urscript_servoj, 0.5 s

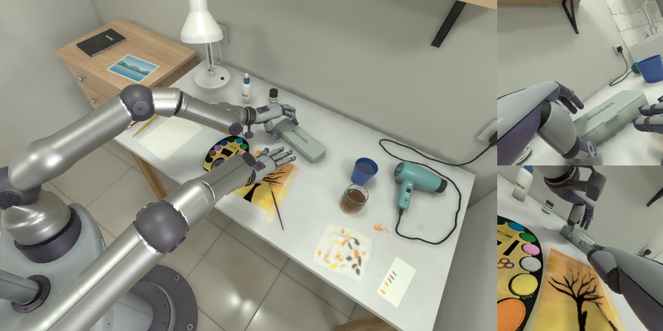R joints -24 75 56 98 -17 -108, 689 134 748, 26 9 -96, 91 31 27, 34, tips 61 114 82, 33 159 105, 5 170 111, -22 160 106. L joints 5 66 63 -6 -19 -5, 831 264 804, 54 -16 -83, -84 -8 -53, 69, tips 17 -9 137, 26 -94 138, 5 -94 138, -16 -95 134. Camera 432 -337 1579, 22 53 -82, 92 -38 0
servoj([-0.4246, 1.3164, 0.9701, 1.7024, -0.2890, -1.8932]) # right
rq_move(174) # right
set_thumb([0.061, 0.114, 0.082]) # right
set_index([0.033, 0.159, 0.105]) # right
set_middle([0.005, 0.170, 0.111]) # right
set_ring([-0.022, 0.160, 0.106]) # right
servoj([0.0803, 1.1566, 1.0933, -0.1100, -0.3266, -0.0849]) # left
rq_move(89) # left
set_thumb([0.017, -0.009, 0.137]) # left
set_index([0.026, -0.094, 0.138]) # left
set_middle([0.005, -0.094, 0.138]) # left
set_ring([-0.016, -0.095, 0.134]) # left

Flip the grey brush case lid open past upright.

servoj([-0.4135, 1.4872, 0.7137, 1.9326, -0.2909, -2.1501]) # right
set_thumb([0.061, 0.114, 0.081]) # right
servoj([0.0895, 1.2376, 0.9053, -0.1236, -0.1364, -0.0340]) # left
rq_move(88) # left
